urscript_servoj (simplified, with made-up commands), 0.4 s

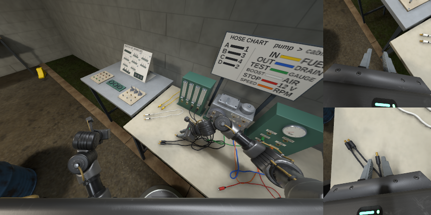R joints 30 33 -43 103 -65 -32 57, 485 -130 51, 27 51 -82, 89 -47 0, 25. L joints -1 -10 26 134 -31 -90 11, 451 343 140, 62 18 -77, 18 -98 -8, 31. Torso joints 874. Base. Head 0 48. Camera 129 0 718, 67 0 -74, 0 -100 0
right: servoj([0.5241, 0.5753, -0.7531, 1.8058, -1.1315, -0.5567, 1.0017])
right: rq_move(196)
left: servoj([-0.0213, -0.1703, 0.4504, 2.3398, -0.5471, -1.5640, 0.1904])
left: rq_move(182)
set_torso([0.874])
set_base([0.000, 0.000, 0.0000])
set_head([0.0010, 0.8384])

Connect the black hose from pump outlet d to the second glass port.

right: servoj([0.4836, 0.5524, -0.7643, 1.7182, -1.0350, -0.5572, 0.8798])
set_base([0.000, 0.000, -0.0002])
